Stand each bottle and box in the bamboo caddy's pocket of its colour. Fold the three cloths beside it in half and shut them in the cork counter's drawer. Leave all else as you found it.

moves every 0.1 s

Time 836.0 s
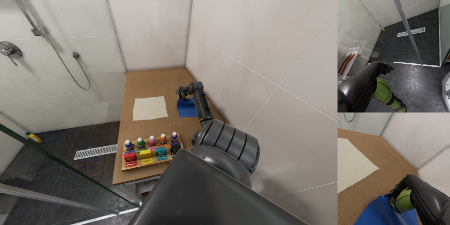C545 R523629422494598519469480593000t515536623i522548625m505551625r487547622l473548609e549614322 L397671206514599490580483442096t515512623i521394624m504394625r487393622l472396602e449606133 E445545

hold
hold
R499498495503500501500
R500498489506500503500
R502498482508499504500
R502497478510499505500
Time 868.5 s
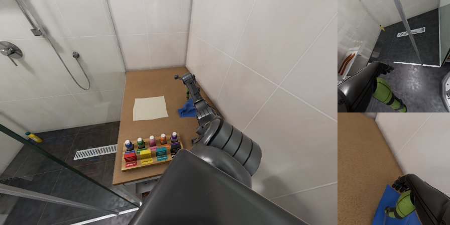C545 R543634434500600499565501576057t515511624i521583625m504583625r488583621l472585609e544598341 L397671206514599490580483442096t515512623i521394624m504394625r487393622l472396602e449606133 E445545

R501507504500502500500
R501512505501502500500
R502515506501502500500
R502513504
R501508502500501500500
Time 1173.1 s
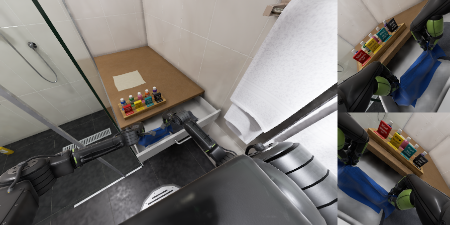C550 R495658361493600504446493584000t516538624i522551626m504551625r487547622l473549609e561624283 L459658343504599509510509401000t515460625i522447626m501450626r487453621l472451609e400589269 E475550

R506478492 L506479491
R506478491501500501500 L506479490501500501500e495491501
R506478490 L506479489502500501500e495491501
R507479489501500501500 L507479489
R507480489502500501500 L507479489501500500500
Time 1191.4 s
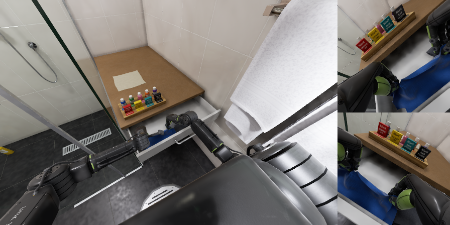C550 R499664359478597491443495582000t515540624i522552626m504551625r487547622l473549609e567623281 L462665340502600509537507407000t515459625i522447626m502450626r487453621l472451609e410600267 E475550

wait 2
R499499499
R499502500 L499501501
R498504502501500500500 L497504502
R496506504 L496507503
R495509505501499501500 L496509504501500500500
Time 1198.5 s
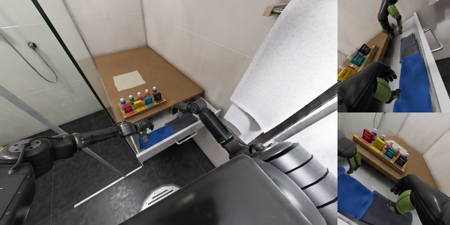C550 R511646370485599506445487583026t515527625i521567626m504567625r488567621l473569609e575618287 L467661348506599509444511418030t515476624i521431625m504431625r488431621l472429609e404576279 E475550

R502496500 L501499499500504500500
hold
hold
hold
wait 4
Lt500502501i500497500
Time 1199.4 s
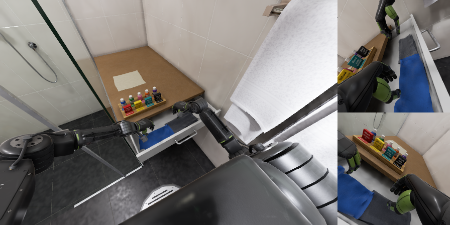C550 R512645371485599506445487582026t515527625i521567626m504567625r488567621l473569609e574619287 L468662348506599509441510420030t515476624i521431625m504431625r488431621l472429609e405573280 E475550

Lt500515502i500481500m499490501r500495501l500499500
Lt500536498i500460494m499471498r500482501l499489499
Lt500550487i500453487m500454491r500461495l497471494
Lt498542483i500463484m500453483r500454488l497459485
Lt499526484r500460484l498461477
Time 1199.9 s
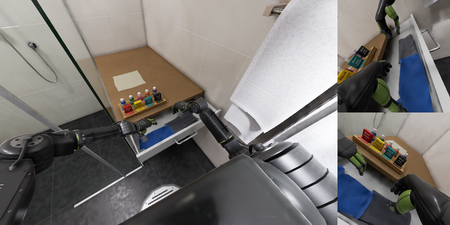C550 R512645371485599506445487582026t515527625i521567626m504567625r488567621l473569609e574619287 L468662348506599509441510420096t515526616i521381614m504385618r487393618l469399603e405573280 E475550

Lt501511491i500490493m500486491l500477481
Lt501504495m500495496r500489493l501490489
Lt501501498i500497498l500496495
L500501498500501500500
L501505497500502500500
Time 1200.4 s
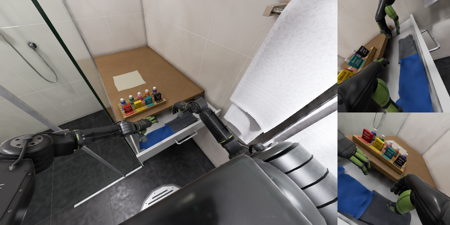C550 R512645371485599506445487582026t515527625i521567626m504567625r488567621l473569609e574619287 L468662348506599509441510420096t515536606i521370607m504370608r487369605l469375584e405573280 E475550

L501510497500503500500
L501515497500505500500
L501517497500506499500
L501517497500505500500
L500517498501504500500
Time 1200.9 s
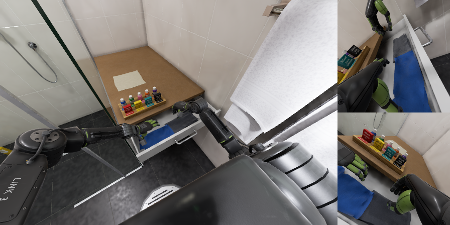C550 R512645371485599506445487582026t515527625i521567626m504567625r488567621l473569609e574619287 L468671347507599508434510425096t515536606i521370607m504370608r487369605l469375583e412573284 E475550

L500517497
L500515497
L500511497
L500506498
hold
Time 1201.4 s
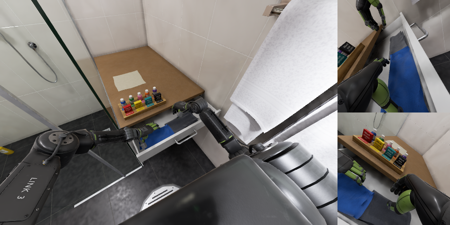C550 R512645371485599506445487582026t515527625i521567626m504567625r488567621l473569609e574619287 L468678346507599508433511427096t515536606i521370607m504370608r487369605l469375583e417577284 E475550

hold
hold
L499500498
L499502498
L500504498
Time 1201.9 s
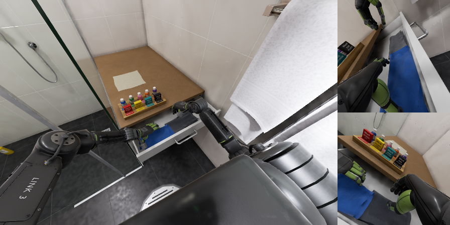C550 R512645371485599506445487582026t515527625i521567626m504567625r488567621l473569609e574619287 L468679346507599508433511427096t515536606i521370607m504370608r487369605l469375583e417578284 E475550

L500504499
L500504499
L499505498
L500505498e504505499
L500504499e504505499
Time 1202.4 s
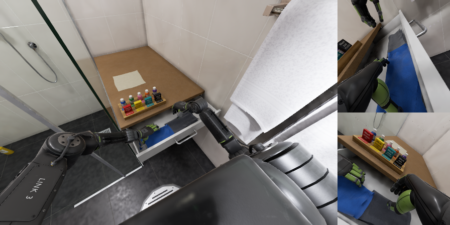C550 R512645371485599506445487582026t515527625i521567626m504567625r488567621l473569609e574619287 L468682346507599508433511427096t515536606i521370607m504370608r487369605l469375583e420580284 E475550

L500504499e505505500
L500504498e505505500
L500503498e504504499
Le503502500
hold
hold
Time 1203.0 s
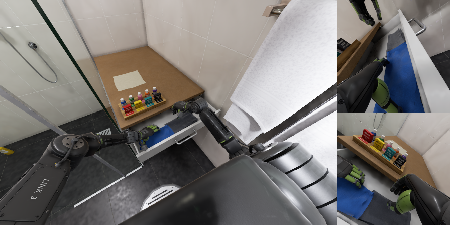C550 R512645371485599506445486582026t515527625i521567626m504567625r488567621l473569609e574619287 L469684346507599508433511427096t515536606i521370607m504370608r487369605l469375583e421582284 E475550

L500499497
L501500495
L502500494
L503500494
L504500494
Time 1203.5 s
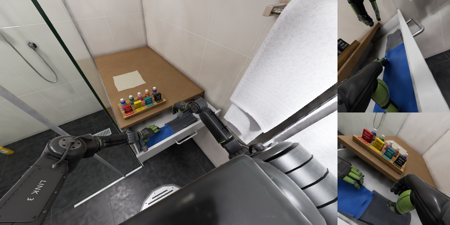C550 R512645371485599506445487582026t515527625i521567626m504567625r488567621l473569609e574619287 L469685345507599508433511427096t515537606i521370607m504370608r487369605l469375583e419583283 E475550

L504500493
L503500493
L503500494
L503500494
L503500494t501499501
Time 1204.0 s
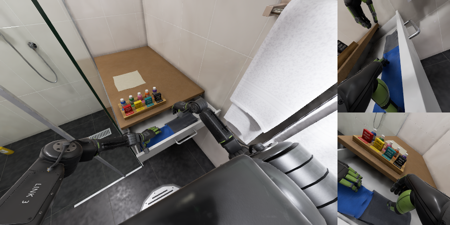C550 R512645371485599506445487582026t515527625i521567626m504567625r488567621l473569609e574619287 L471685342507599508433510427096t514537606i521370607m504370608r487369605l469375583e416585281 E475550

L503500493
L503499493
L502500495
Lt502499502
L500500499500500500500
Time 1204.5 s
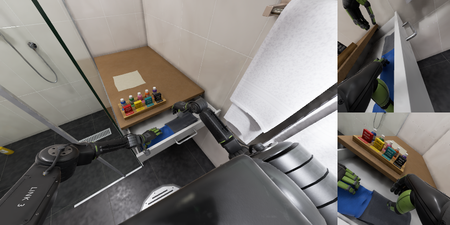C550 R512645371485599506445486582026t515527625i521567626m504567625r488567621l473569609e574619287 L473685340507599508433510427096t514537606i521370607m504370608r487369605l469375583e414588279 E475550

hold
L500500499
L500496499
L500490499t502499500
L499484500501499498500
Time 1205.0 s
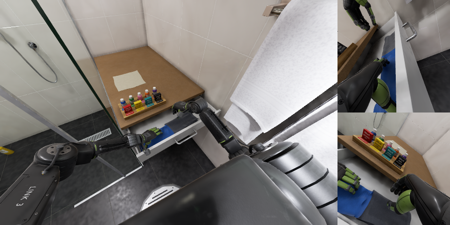C550 R512645371485599506445487582026t515527625i521567626m504567625r488567621l473569609e574619287 L473683339506600507433510427096t516536607i521370607m504370608r487369605l469375583e413586279 E475550

L499477502501497498500t499500499
L499473503501496499500
L499471504500496500500
L499471505500496500500t499501500
L499472505500496500500
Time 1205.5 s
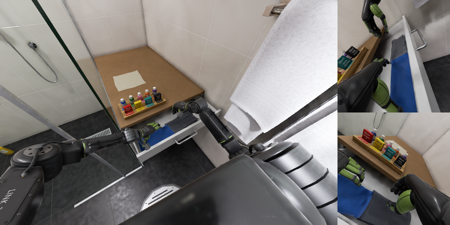C550 R512645371485599506445486582026t515527625i521567626m504567625r488567621l473569609e574619287 L473669342507599509438511422096t515536607i521370607m504370608r487369605l469375583e406582277 E475550

L498475504500496500500
L499481503
L499488501500499500500
L500494499500499500500
hold
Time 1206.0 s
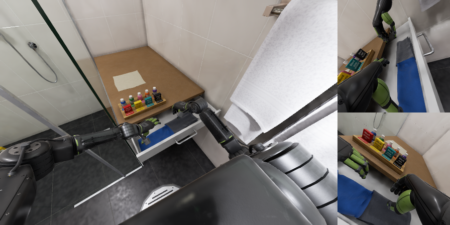C550 R512645371485599506445487582026t515527625i521567626m504567625r488567621l473569609e574619287 L472661344507599509441511420096t515536607i521370607m504370608r487369605l469375583e403578277 E475550

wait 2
Li500501501
Lt501496504i500505506m500502503r500501501
Lt501489510i499516513m500507508r500506505l501503504
Lt501482513i500520514m500517514r500515511l501508509
Lt501482511i500518510m500520513r500517513l502516515
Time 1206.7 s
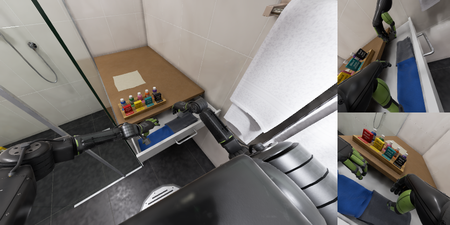C550 R512645371485599506445487582026t515527625i521567626m504567625r488567621l473569609e574619287 L472661344507599509441511420096t515526616i521384619m504378616r487376611l470378588e403578277 E475550

Lt502487507i500510505l501513512
Lm500508504r500508505
Lt499497502r500507503l500503503
Lt498498500l501505503
L499495498500499500500t498489501i500511501m500512500r500514501l502512507
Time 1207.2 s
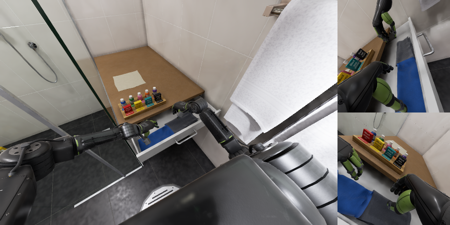C550 R512645371485599506445487582026t515527625i521567626m504567625r488567621l473569609e574619287 L472661344507599509441511420096t516512623i521394624m504393625r487392621l471393600e403578277 E475550

L497486497501495499500t499482501i500512501m500512500r500513500l501511506
L495476495502491499500t500483501i500513500m500512500r500512500
L493467493502488499500t500487500i500512500m500512500r500512500l500508503e483499487
L490461492502486498500t500495500i500513500m500512500r500513500l500507503
L487461491502486498500t500496500i500506500m500511500r500510500l500511502
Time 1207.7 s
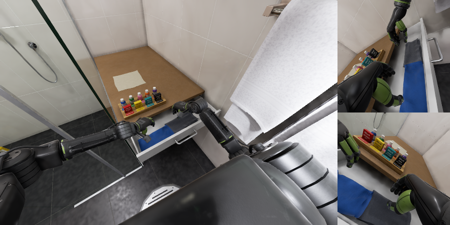C550 R512645371485599506445486582026t515527625i521567626m504567625r488567621l473569609e574619287 L469647342507599513457515411061t515491624i521415625m504414625r488414621l472408608e395579271 E475550

L484464489503486498500t500496500i500504500m500505500
L480466487504486498500i500502500m501500500l500506500
L477468485505486499500t500488500i500507500m500501500r500501500
L475469485505486499500t500497500i500502500e482494481
L475469484505486499500t500501500i500499500e483492482
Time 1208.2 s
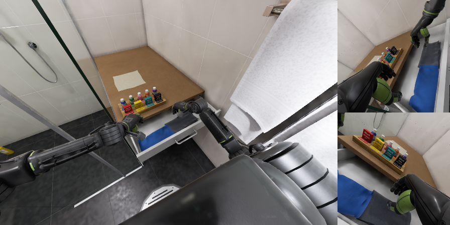C550 R512645371485599506445486582026t515527625i521567626m504567625r488567621l473569609e574619287 L458628336506597523483523404046t515482624i521422625m504419625r488419621l472417609e385577261 E475550

L475468484505486499500t500505500e484492482
L475469484505486499500e486493483
L474469485505486499500e488492484
L475470485505486499500e489492485
L475469485505486499500e490491486
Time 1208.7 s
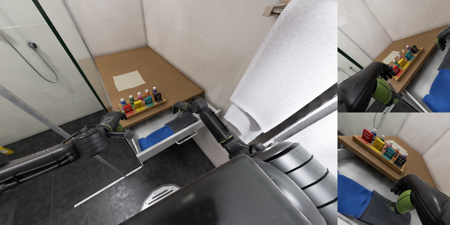C550 R512645371485599506445486582026t515527625i521567626m504567625r488567621l473569609e574619287 L443611329501594533510533406052t515487624i521420625m504419625r488419621l472417609e377573251 E475550

L478472487504488499500e491491488
L483479490503491499500
L490488493502494500500
L496494497
hold
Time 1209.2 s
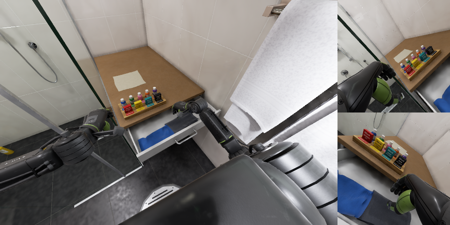C550 R512645371485599506445487582026t515527625i521567626m504567625r488567621l473569609e574619287 L435602325497592538524538411052t515487624i521420625m504419625r488419621l472417609e374570247 E475550

hold
hold
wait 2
Le502513497
Le507529494
Le510536492
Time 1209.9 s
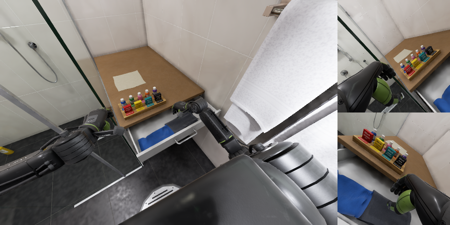C550 R512645371485599506445487582026t515527625i521567626m504567625r488567621l473569609e574619287 L435602325497592538524538411052t515487624i521420625m504420625r488419621l472417609e376576246 E475550

Le513537492
Le516537492
L501500499e519537493
Le522537493
L501500499500500500500e525536494
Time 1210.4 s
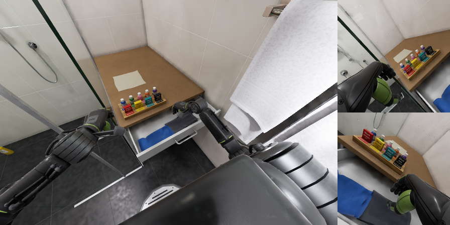C550 R512646371485599506445487582026t515527625i521567626m504567625r488567621l473569609e574619287 L435602325497592538524538411052t515487624i521420625m504420625r488419621l472417609e385596242 E475550

Le528535494
Le532535495
Le536533496
Le539531497
Le543528497
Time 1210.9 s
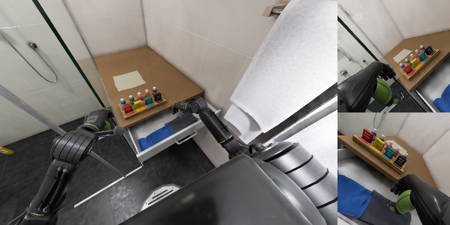C550 R512646371485599506445487582026t515527625i521567626m504567625r488567621l473569609e574619287 L435602325497592538524537411052t515487624i521420625m504420625r488419621l472417609e403614239 E475550

Le546525498
L501499499e548521500
L501499499500501501500e550518501
Le552514502
Le550509503
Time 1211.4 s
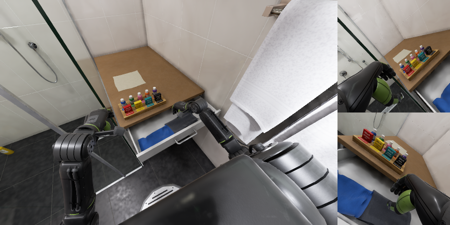C550 R512646371485599506445487582026t515527625i521567626m504567625r488567621l473569609e574619287 L435602325497593538524537410052t515487624i521420625m504420625r488419621l472417609e430625239 E475550

Le532504502
hold
L499499498
hold
hold
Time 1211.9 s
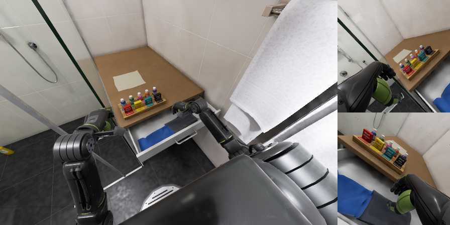C550 R512646371485599506445487582026t515527625i521567626m504567625r488567621l473569609e574619287 L435602325497593538524537410052t515487624i521420625m504420625r488419621l472417609e438626239 E475550

hold
R496494499501500500500
R486485497502500500500e500497509
R475473495503499500500e500493517
R468463492504499501500e499489523
